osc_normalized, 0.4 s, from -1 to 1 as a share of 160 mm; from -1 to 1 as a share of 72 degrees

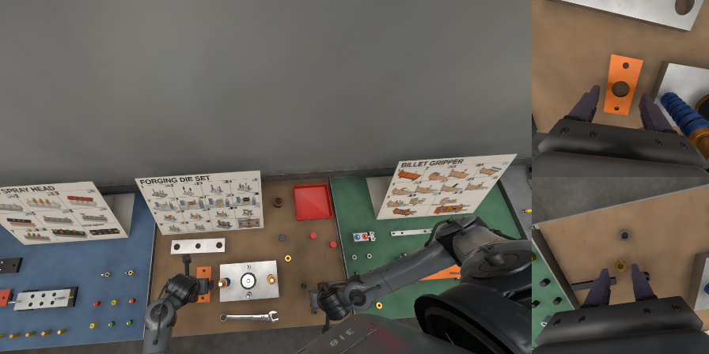R 36 -153 42, 0 0 -100, 42 91 0, 38. L 275 212 46, 0 0 -100, -44 -90 0, 70. Base. Head -29 69. Camera 209 -27 996, 32 -17 -93, -48 -88 0

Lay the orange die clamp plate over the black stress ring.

[0.000, 0.000, 0.000, 0.000, 0.000, 0.000, 0.20, -0.001, -0.021, -0.153, 0.006, -0.004, -0.008, -0.49, 0.000, 0.000, 0.000, 0.000, 0.000]
